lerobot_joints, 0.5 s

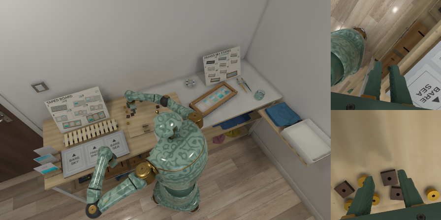R joints 87 10 -66 55 108 -123 21, 634 -107 64, 0 0 -100, -88 47 0, 38. L joints 81 82 -56 139 142 -126 12, 343 328 146, 0 0 -100, 100 2 0, 14. Torso joints 249. Base. Camera -210 384 1382, 40 -42 -82, -74 -67 -1
{"right_j1.pos": 87.3, "right_j2.pos": 10.1, "right_j3.pos": -65.9, "right_j4.pos": 55.1, "right_j5.pos": 108.3, "right_j6.pos": -122.7, "right_j7.pos": 20.8, "right_grip.pos": 35, "left_j1.pos": 80.9, "left_j2.pos": 81.8, "left_j3.pos": -56.4, "left_j4.pos": 138.6, "left_j5.pos": 141.9, "left_j6.pos": -125.7, "left_j7.pos": 12.3, "left_grip.pos": 13, "t1.pos": 248.5, "forward.pos": 0.0, "left.pos": 0.0, "turn_left.pos": 0.0}

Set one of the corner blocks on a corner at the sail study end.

{"right_j1.pos": 85.9, "right_j2.pos": 4.0, "right_j3.pos": -65.8, "right_j4.pos": 44.8, "right_j5.pos": 101.3, "right_j6.pos": -116.0, "right_j7.pos": 12.9, "right_grip.pos": 35, "left_j1.pos": 80.9, "left_j2.pos": 81.8, "left_j3.pos": -56.4, "left_j4.pos": 138.6, "left_j5.pos": 141.9, "left_j6.pos": -125.7, "left_j7.pos": 12.3, "left_grip.pos": 13, "t1.pos": 248.5, "forward.pos": 0.0, "left.pos": 0.0, "turn_left.pos": 0.0}
